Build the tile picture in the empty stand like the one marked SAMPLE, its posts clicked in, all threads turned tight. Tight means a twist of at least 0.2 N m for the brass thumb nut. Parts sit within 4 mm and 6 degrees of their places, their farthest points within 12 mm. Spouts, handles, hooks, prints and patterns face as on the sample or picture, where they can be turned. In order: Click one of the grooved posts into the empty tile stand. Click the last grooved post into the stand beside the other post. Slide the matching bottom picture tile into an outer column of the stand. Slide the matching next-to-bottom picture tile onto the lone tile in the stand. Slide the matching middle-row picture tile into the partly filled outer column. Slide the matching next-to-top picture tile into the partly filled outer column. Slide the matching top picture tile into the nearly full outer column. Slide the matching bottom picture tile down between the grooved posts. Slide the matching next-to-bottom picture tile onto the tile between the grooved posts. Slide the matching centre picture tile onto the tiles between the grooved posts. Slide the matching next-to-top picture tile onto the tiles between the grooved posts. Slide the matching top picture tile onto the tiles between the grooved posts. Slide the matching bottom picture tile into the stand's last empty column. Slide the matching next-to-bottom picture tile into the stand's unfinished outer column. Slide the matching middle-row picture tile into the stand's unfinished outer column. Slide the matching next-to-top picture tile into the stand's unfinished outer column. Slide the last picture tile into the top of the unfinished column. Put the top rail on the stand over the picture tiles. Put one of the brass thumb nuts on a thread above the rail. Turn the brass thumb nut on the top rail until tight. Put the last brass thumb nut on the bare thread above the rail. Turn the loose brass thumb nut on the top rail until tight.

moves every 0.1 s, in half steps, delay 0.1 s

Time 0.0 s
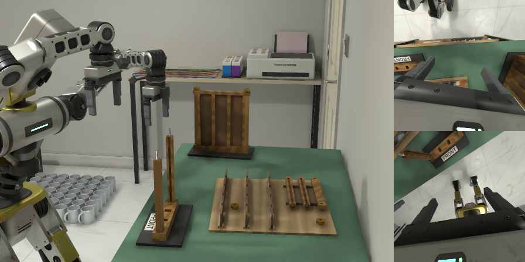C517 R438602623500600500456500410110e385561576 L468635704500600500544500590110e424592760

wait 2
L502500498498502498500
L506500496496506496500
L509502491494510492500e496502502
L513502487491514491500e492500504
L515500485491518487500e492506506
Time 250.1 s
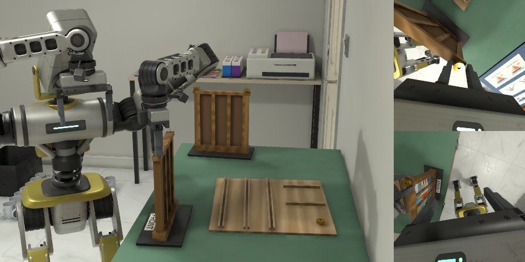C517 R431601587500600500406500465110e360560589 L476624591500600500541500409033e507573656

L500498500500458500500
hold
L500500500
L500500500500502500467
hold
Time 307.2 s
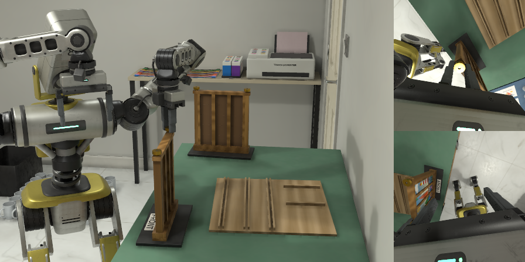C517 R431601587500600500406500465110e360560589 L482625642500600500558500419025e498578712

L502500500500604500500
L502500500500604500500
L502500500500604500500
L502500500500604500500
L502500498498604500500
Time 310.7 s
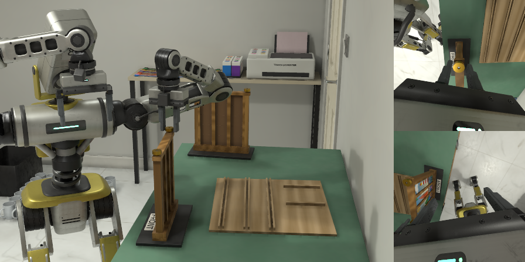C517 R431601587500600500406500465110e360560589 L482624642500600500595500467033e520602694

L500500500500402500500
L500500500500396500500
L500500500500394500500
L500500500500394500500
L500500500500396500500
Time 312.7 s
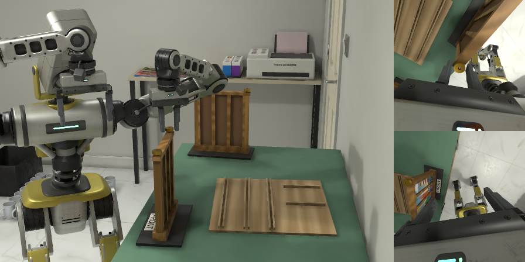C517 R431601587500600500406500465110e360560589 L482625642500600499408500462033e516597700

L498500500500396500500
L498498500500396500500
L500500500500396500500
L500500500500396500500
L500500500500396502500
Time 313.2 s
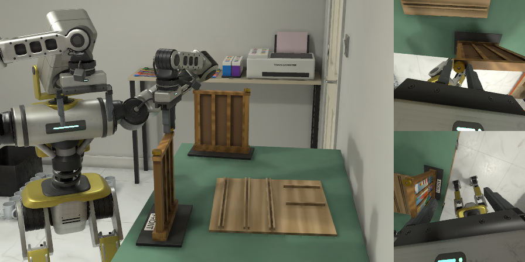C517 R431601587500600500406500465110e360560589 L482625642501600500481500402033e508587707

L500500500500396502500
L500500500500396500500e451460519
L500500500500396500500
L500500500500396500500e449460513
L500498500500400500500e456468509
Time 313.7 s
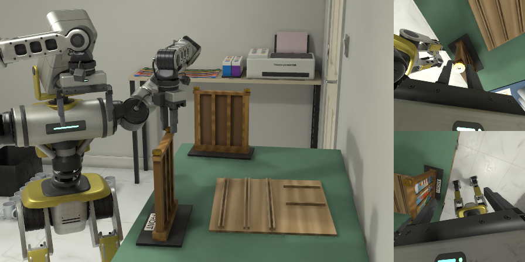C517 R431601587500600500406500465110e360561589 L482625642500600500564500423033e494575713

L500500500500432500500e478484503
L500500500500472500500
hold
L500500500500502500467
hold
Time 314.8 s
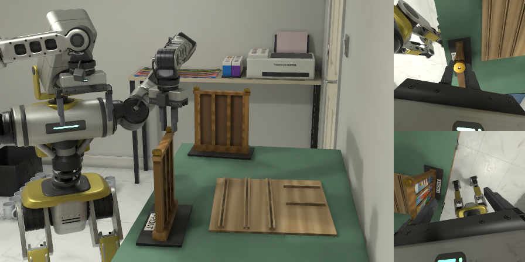C517 R431601587500600500406500465110e360560589 L482624642500600500585500447025e490572714

L502500500500606500500
L502500500500606500500e564556474
L502500500500606500500
L502500500500606500500
L502500500500606498500
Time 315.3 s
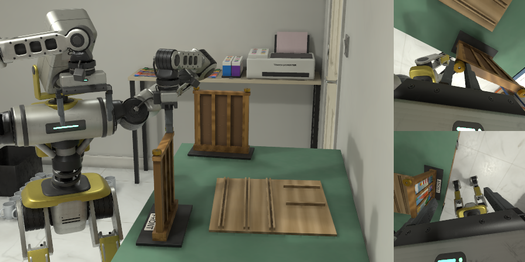C517 R431601587500600500406500465110e360560589 L482625642500600500501500400025e507586708

L502500500498606498500
L502500498500606500500
L502500498500606500500
L502500498500606500500
L502498498498608500500
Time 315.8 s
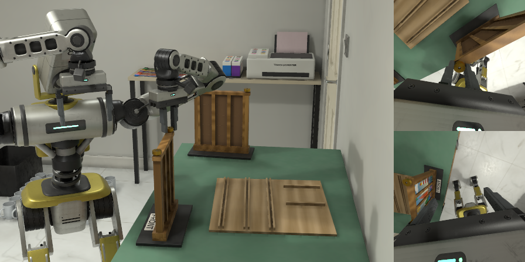C517 R431601587500600500406500465110e360560589 L482625642500600500417500445025e515594701

L502498498498608500500
L502498498500606500500
L502498498500606498500
L500498498498606500500
L500498498498606500500
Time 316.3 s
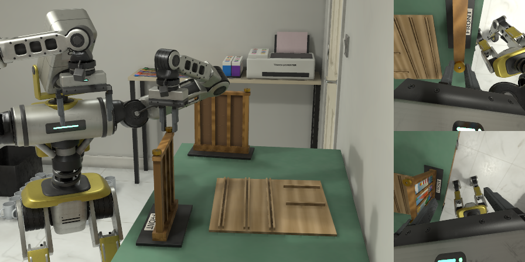C517 R431601587500600500406500465110e360560589 L482625642500600500405500532025e518598698

L500498498500606498500
L500498498500608498500
L500498498498608500500
L500498498498606500500
L500498500500606500500
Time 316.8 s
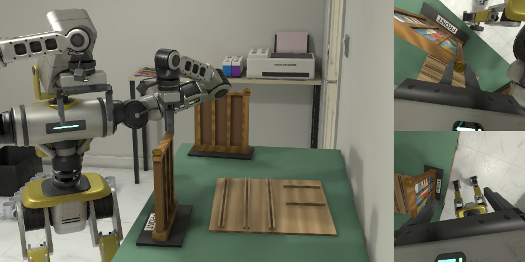C517 R431601587500600500406500465110e360560589 L482625642500600500476500597025e519600696

L500498500500608498500
L500498500498608498500
L500498500500606500500
L500498500500606500500
L500498500500604500500
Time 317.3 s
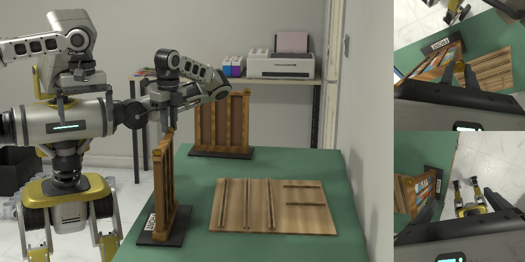C517 R431601587500600500406500465110e360560589 L482625642500600500568500573025e520601695

L500498500500574500500
hold
hold
L500500500500500500500
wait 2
L500500500500540498500
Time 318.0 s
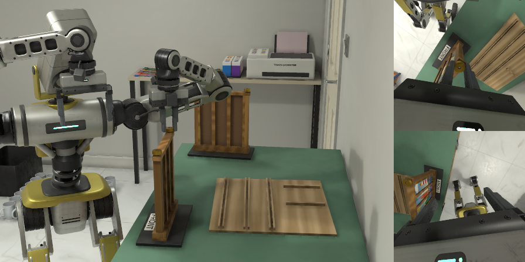C517 R431601587500600500406500465110e360560589 L482625642500600500596500529024e520602695

L500500500500572498500
L500500502500554500500
L500500502500522500500
hold
hold
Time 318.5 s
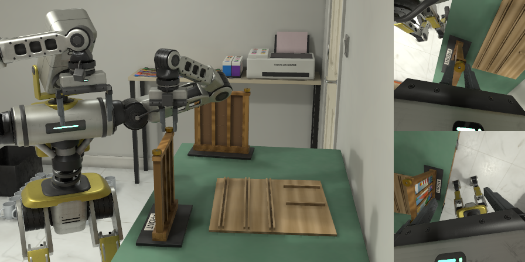C517 R431601587500600500406500465110e360560589 L482625642500600499600500496024e520602694

hold
L502500500500504500512
hold
L500500500
hold
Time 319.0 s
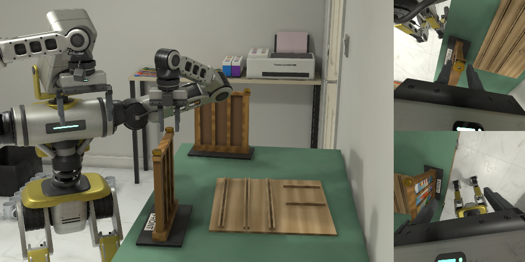C517 R431601587500600500406500465110e360560589 L482625642500600499600500495036e520602694

L500492500e502500494
L500474500e496482494
L488456503500500500531
L460446509
L435448510
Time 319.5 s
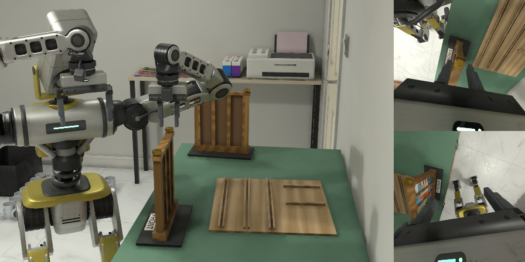C517 R431601587500600500406500465110e360560589 L481619642500600499600500494037e519598694

L421458513
L421470513
L437480510
L456488507
L478494503
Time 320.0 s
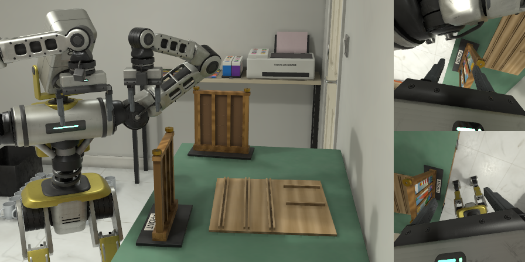C517 R431601587500600500406500465110e360560589 L462609645501600499600499494067e510579694

hold
hold
hold
hold
hold
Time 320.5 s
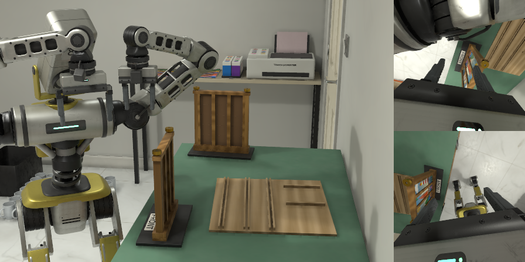C517 R431601587500600500406500465110e360560589 L460608646500600499600500494067e508577694

hold
hold
hold
hold
hold
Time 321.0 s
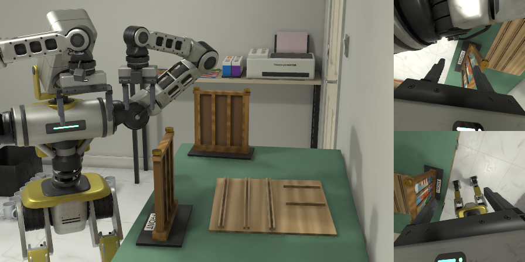C517 R431601587500600500406500465110e360560589 L460608646500600499600500494067e508577694

hold
hold
hold
hold
hold
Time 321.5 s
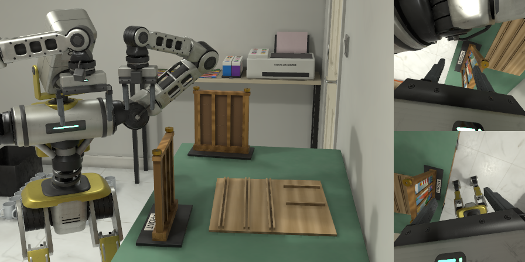C517 R431601587500600500406500465110e360560589 L460608646500600499600500494067e508577694

done
